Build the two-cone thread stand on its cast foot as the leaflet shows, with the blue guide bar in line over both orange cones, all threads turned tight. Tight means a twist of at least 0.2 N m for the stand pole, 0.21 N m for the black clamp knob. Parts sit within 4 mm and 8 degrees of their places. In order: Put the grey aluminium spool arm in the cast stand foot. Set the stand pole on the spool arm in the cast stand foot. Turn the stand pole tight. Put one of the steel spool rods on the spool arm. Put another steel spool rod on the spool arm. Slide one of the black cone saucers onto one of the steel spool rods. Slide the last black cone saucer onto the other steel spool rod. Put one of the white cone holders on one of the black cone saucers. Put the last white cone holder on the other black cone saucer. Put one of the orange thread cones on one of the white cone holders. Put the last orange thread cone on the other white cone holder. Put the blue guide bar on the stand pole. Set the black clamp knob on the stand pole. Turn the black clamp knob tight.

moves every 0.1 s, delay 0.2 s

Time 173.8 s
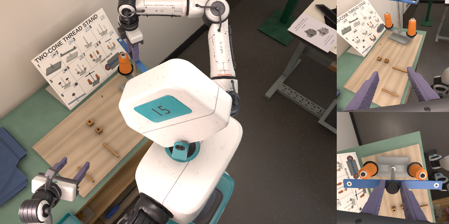C562 R467761455500600500547500412041e542697452 L424764341514566574598500480070e432777245

hold
hold
R500500500500477500500
R500500500500454500500
R500501501500446500500e501506503
R500500501501445500500
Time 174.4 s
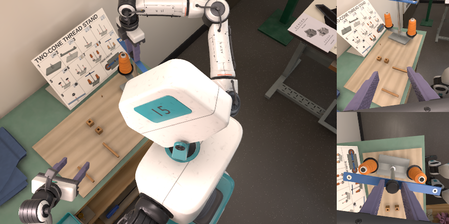C562 R467761455500600500574500433041e542699453 L424764341514566574598501480070e432777245

R500500500501445500500
R500500500500445500500
R500500500500446500500
R500500500500446500500e501504502
R500500500500445500500
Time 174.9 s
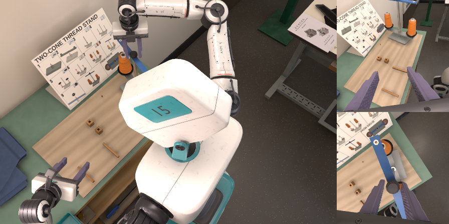C562 R467761456499600500595501530041e542703455 L424764341514566574598500480070e432777245

R500500500501445500500
R500501500501446500500
R500500500500446500500e500503501
R500500500500445500500
R500500500500445500500
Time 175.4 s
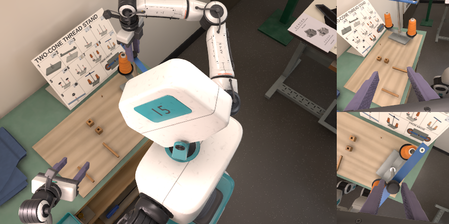C562 R467761456500600500522500598041e541705456 L424764341514566574598501480070e432777245

R500500500500446500500
R500500500500446500500
R500500500501445500500e500503501
R500500500501445500500
R500500500500445500500
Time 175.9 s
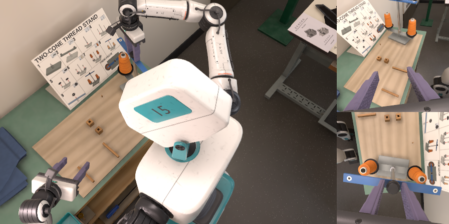C562 R467761456499600500434500575041e541708457 L424764341514566574598500480070e432777245

R500501500500446500500
R500500500501446500500e499502501
R500500500501445500500
R500500500501445500500
R500500500500446499500
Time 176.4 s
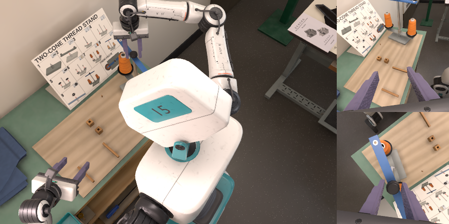C562 R467761456499600500405499470041e541711458 L424764341514566574598500480070e432777245

R500500500500446499500e498501500
R500500500501449500500
R500500500501466500500
R500500500500485500481
R500500500500494500500
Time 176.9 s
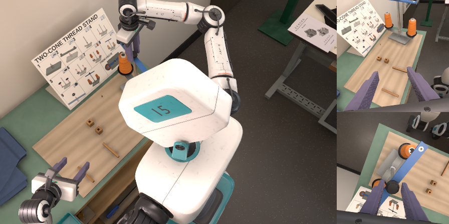C562 R467761456499600500465500406041e540712458 L424764341514566574598501480070e432777245

R500500500500497500500
hold
hold
hold
hold
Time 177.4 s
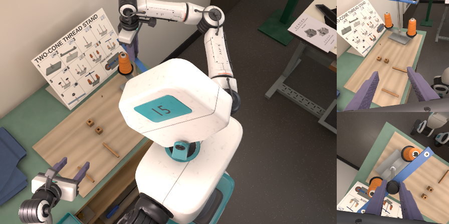C562 R467761456499600500471500404030e540713458 L424764341514566574598500480070e432777245

R500500500500500500490
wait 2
R500500500500523500500
R500500500500546500500
R500500500499554500500e501494498
R500500500499555500500
R500500500499555500500
R500500500499555500500
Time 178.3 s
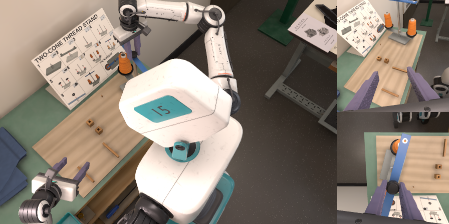C562 R467761456500600500413500451030e540711458 L424764341514566574598501480070e432777245

R500500500499555500500e502496499
R500500500500554501500
R500500500500554501500
R500500500499555501500e502494498
R500500500499555501500
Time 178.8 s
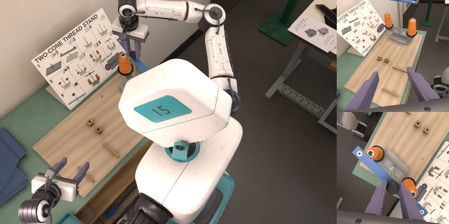C562 R467761456500600500414500551030e541709457 L424764341514566574598500480070e432777245

R500500500500555500500
R501500500500554500500
R501500500500554501500e503494498
R501500500499555500500
R501500499499555500500
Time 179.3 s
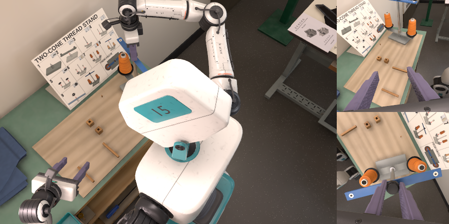C562 R467761456499600500500500600030e541706456 L424765341514566574598500480070e432777245

R501500499499555500500
R501500499499555500500e501492497
R501500499499554500500
R500500499499554500500
R500500499499555501500
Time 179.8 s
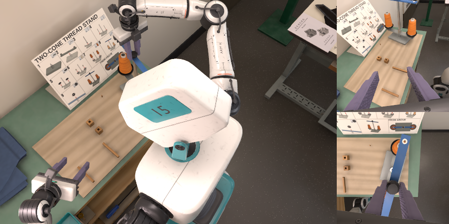C562 R467761456500600501587500550030e542703455 L424764341514566574598500480070e432777245

R500500499499555501500e502493497
R500500499499554501500
R500500499499551501500
R500500499499535501500
R500500499500517501511
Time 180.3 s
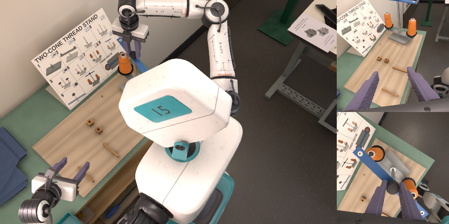C562 R467761456500600501592500460030e542700454 L424764341514566574598500480070e432777245

R500500499500508500500
hold
R500500499500501501500
hold
hold
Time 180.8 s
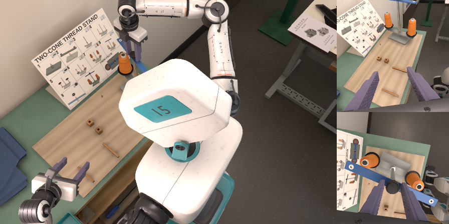C562 R467761455500600500578500437041e542699453 L424764341514566574598500480070e432777245

hold
hold
R500500500500477500500
R500500500500454500500e499503502
R500500501500446500500
R500500500501445500500
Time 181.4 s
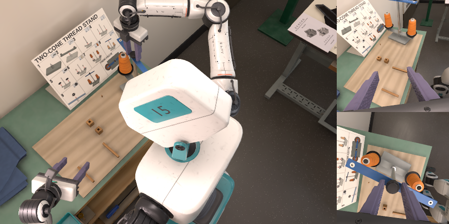C562 R467761455499600500590501457041e542700454 L424764341514566574598500480070e432777245

R500501500501445500500
R500500500501445500500
R500500500500446500500e499504501
R500500500500446500500
R500500500501445500500
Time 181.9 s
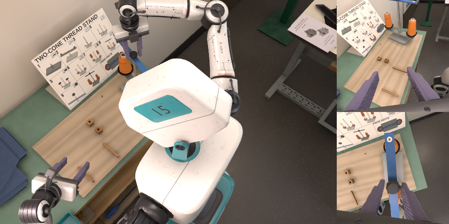C562 R467761456499600500582501557041e542704455 L424764341514566574598501480070e432777245

R500500500501445500500
R500500500500446500500e499504502
R500500500500446500500
R500500500501445500500
R500500500501445500500
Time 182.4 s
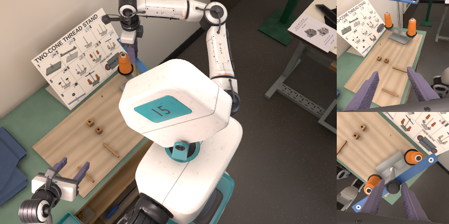C562 R467761456499600500493500600041e541707457 L424764341514566574598500480070e432777245

R500500500500445500500e499503501
R500500500500446500500
R500500500501446500500
R500500500501445500500
R500500500500445499500e498502500
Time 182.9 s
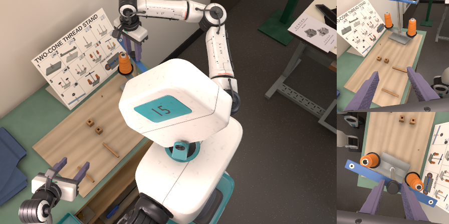C562 R467761456499600500410499544041e541709457 L424764341514566574598500480070e432777245

R500500500500446499500
R500500500501446500500
R500500500501448500500
R500500500500463500500
R500500500500480500481
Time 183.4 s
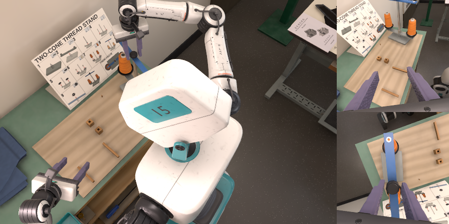C562 R467761456499600500417500444041e540712458 L424764341514566574598500480070e432777245

R500501500500491500500e501496499
R500500500500496500500
hold
hold
hold
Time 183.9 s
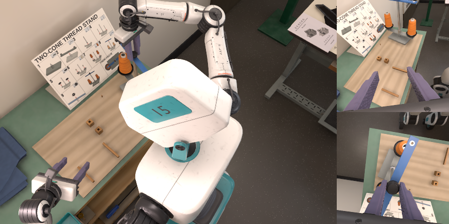C562 R467761456499600500437499422030e540711458 L424764341514566574598500480070e432777245

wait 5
R500498500500523500500
R500499500500546500500
R500499499500554500500
R500499500499555500500
R500499500499555500500e501494498
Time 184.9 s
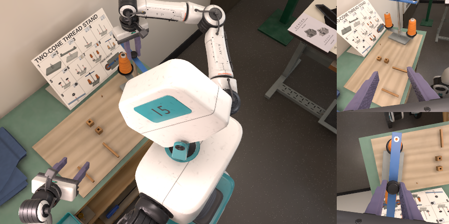C562 R467761456499600500406500467030e540711458 L424764341514566574598500480070e432777245

R500498500500555500500
R500498500500554500500
R500499500499554501500
R500499500500555501500e502493498
R500499500500555500500
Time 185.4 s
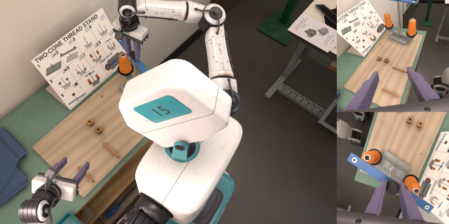C562 R467762456499600500424500565030e541709457 L424764341515566574598500480070e432777245

R501499499500555500500
R501499499499555500500
R501499499499554500500e501494498
R501499499499554500500
R500499499499555500500
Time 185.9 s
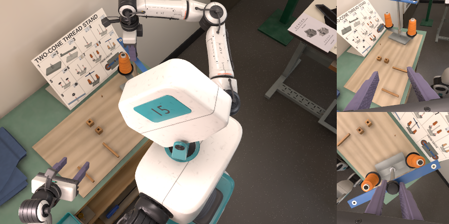C562 R467762456499600500518500598030e541706456 L424764341515566574598500480070e432777245

R500499499499555500500e501493497
R501499499499555500500
R500499499499555501500
R500499499499554501500
R500499499499554501500e501493497
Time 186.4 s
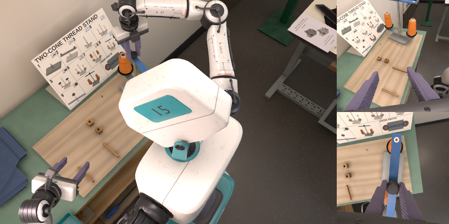C562 R467762456500600501594500533030e542702455 L424765341515566574598500480070e432777245

R500499499499555501500
R500499499499552501500
R500499499499537501500
R500499499500520500511
R500499499500510500500
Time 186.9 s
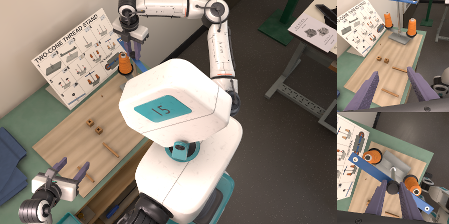C562 R467762456500600500583500444030e542700453 L424764341514566574598500480070e432777245

hold
R500498499500501501500
hold
hold
hold
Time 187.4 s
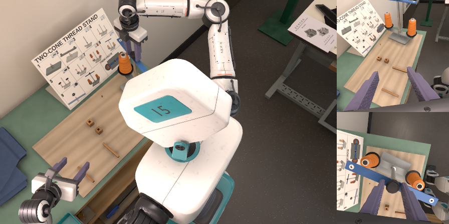C562 R467761455499600500577501436041e542699453 L424764341514566574598501480070e432777245

R500501500
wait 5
R500501501
hold
hold
hold
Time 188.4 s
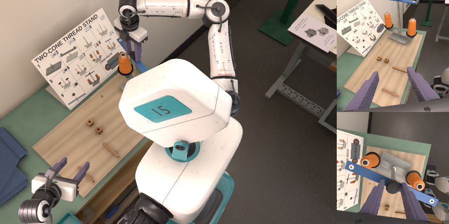C562 R467762456499600500577501437041e542699453 L424764341514566574598500480070e432777245

R500500500500477500500e499500500
R500500500500454499500
R500500500500446499500
R500500500500445500500
R500500500501445501500e501506503
R500500500501446501500
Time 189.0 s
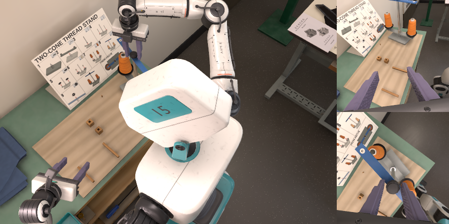C562 R467762456500600500600500497041e542702455 L424765341514566574598500480070e432777245

R500500499500446500500
R500500500500445500500e499504502
R500500500501445500500
R500500500501445500500
R500500500500446500500
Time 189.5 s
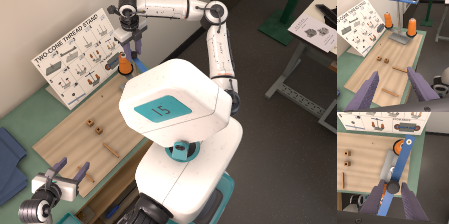C562 R467762456499600500561501579041e542704456 L424764341514566574598500480070e432777245

R500500501500446500500
R500500500501445500500e499503501
R500500499501445500500
R500500499500446500500
R500500500500446499500e499504501
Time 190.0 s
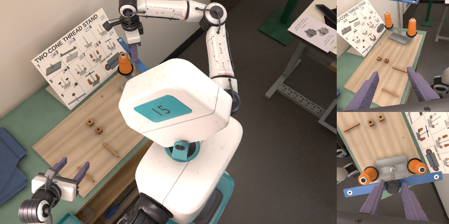C562 R467762456499600500453499588041e541708457 L424764341514566574598501480070e432777245

R500500501501445500500
R500500500501445500500
R500500500500446500500e499503501
R500500500500446500500
R500500500501445500500
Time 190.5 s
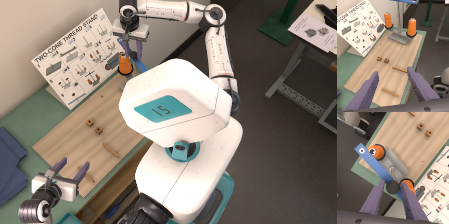C562 R467762456499600500400499503041e541710458 L424764341514566574598500480070e432777245

R500500500501448499500
R500500500500464499500
R500501500500480500481e500500500
R500500500500490500500
R500499500500496500500
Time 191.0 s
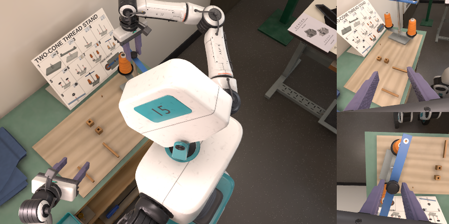C562 R467761456500600500429500429041e540712458 L424764341514566574598500480070e432777245

R500500500
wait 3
R500501500500500500490
hold
hold
R500501500500523500500
R500501500500546500500
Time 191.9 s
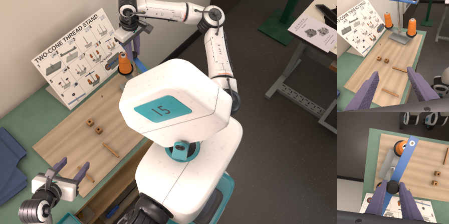C562 R467761456499600500436500423030e540712458 L424764341514566574598501480070e432777245

R500501500500554500500e502494498
R500501500500555500500
R500501500499555500500
R500501500499554500500
R500501500500554500500e502493498
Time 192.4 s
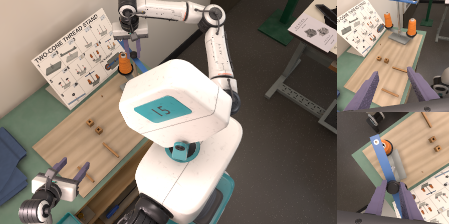C562 R467761456500600500400500509030e540710457 L424764341514566574598500480070e432777245

R500501500500555500500
R500501500499555501500
R500501500499555501500
R500501500500555500500
R500501500500554500500e501492497
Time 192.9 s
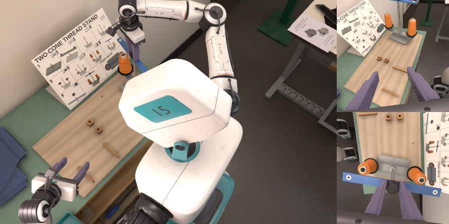C562 R467761456499600500458500591030e541708457 L424764341514566574598501480070e432777245

R500501500499554500500
R500501500499555500500
R501501500499555500500
R500501499499555500500
R500501499499555500500e502493497
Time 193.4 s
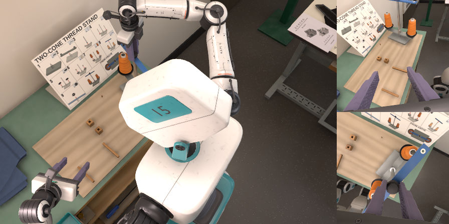C562 R467762456500600501557500582030e541705456 L424764341514566574598500480070e432777245

R500501499499554501500
R500501499499554501500
R500501499499555501500
R500501499499555501500e502493497
R500501499499552501500
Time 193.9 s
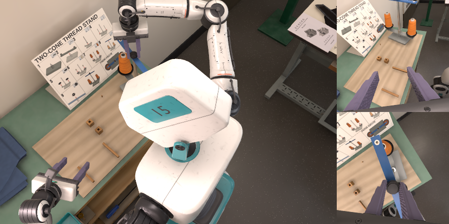C562 R467762456500600501600500492030e542701454 L424764341514566574598500480070e432777245

R500501499499536501500
R500500499499519501511
R500500499499509500500
R500500499500504500500
hold
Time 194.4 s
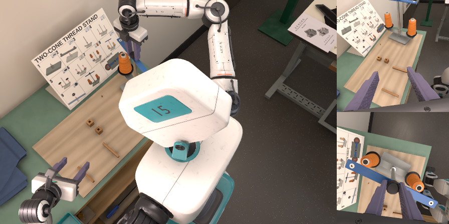C562 R467762456500600500579500439030e542699453 L424765341514566574598500480070e432777245

hold
hold
hold
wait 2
R500500501500477500500
R500500501500454500500
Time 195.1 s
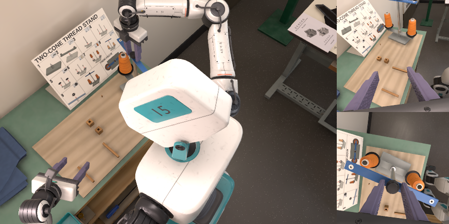C562 R467762456500600500578500437041e542699453 L424764341514566574598501480070e432777245

R500501500500446500500e500506503
R500501500500446500500
R500500500501446500500
R500500500501445500500e500505502
R500500500500445500500
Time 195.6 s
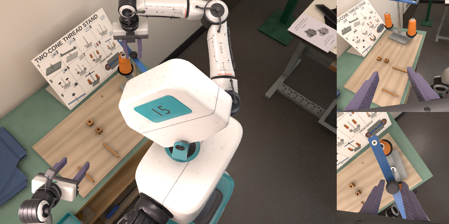C562 R467762456500600500596500528041e542703455 L424764341514566574598501480070e432777245

R500499500500446500500
R500500500500446500500
R500500500500445500500e500503501
R500500500500445500500
R499500500501445500500
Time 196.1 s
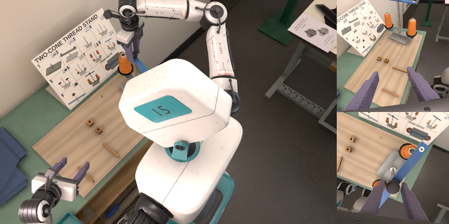C562 R467762456500600500524500597041e541706456 L424764341514566574598501480070e432777245

R500501500501446500500
R500500500500446500500e500504502
R500500500500445500500
R500500500500445500500
R500500500500446500500e499504501
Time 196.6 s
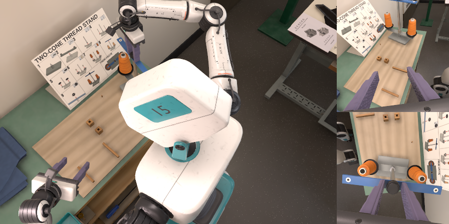C562 R467762456499600500436499576041e541708457 L424764341514566574598500480070e432777245

R500500500500446500500
R500500500501445500500
R500500500501445500500e499503501
R500500500501446500500
R500500500500449500500
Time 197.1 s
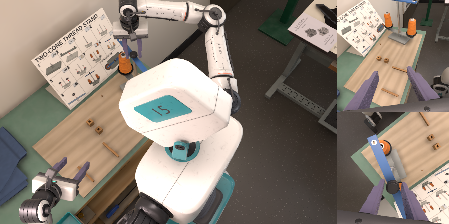C562 R467762456499600500404499472041e541711458 L424764341514566574598500480070e432777245

R500500500500463499500
R500501500501480499481
R500500500501491500500
R500500500500496500500
hold
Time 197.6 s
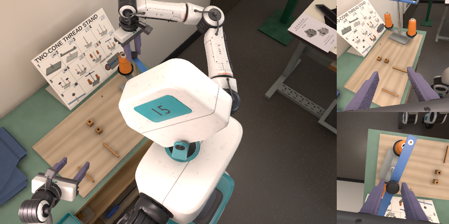C562 R467762456500600500436500423041e540713458 L424765341514566574598500480070e432777245

R500500500
hold
hold
hold
hold
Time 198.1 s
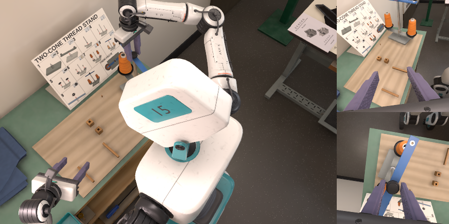C562 R467762456500600500436500423030e540713458 L424764341514566574598500480070e432777245

hold
R500500500500523501500e502496499
R500500500500546501500
R500500500499554500500
R500500500499554500500e501494498
R500500500499555501500
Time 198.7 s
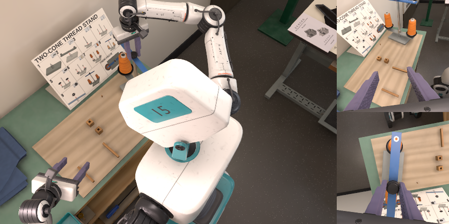C562 R467762456500600500405500468030e540711458 L424764341514566574598500480070e432777245

R500500500500555501500
R500500500500554501500
R500500500499554501500e502495499
R500500500499555501500
R500500500500555501500
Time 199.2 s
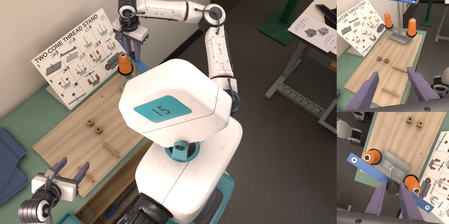C562 R467762456500600500424500565030e541709457 L424764341514566574598500480070e432777245

R500500500500555500500
R500500500500555500500e501493497
R500500500500554500500
R500500500499554500500
R500500500499555500500
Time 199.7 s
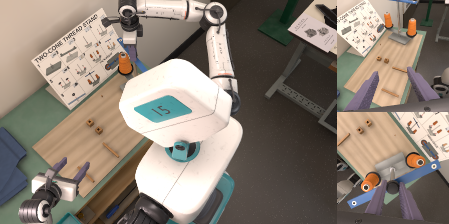C562 R467762456499600500519500598030e541706456 L424764341514566574598501480070e432777245

R500500500499553500500e502492497
R500500499499545500500
R500500499499536500500
R500500499499530501490
R500500499500526501500
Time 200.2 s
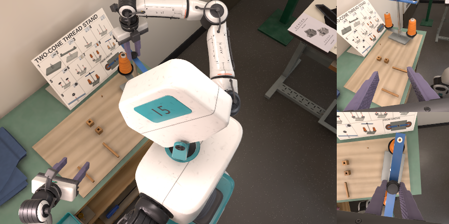C562 R467762456500600500588500547030e542703455 L424764341514566574598500480070e432777245

R500500500500522500500
R500500500500517500500
R500500500500509500500
R500500500500503500500
R500500500500501500504
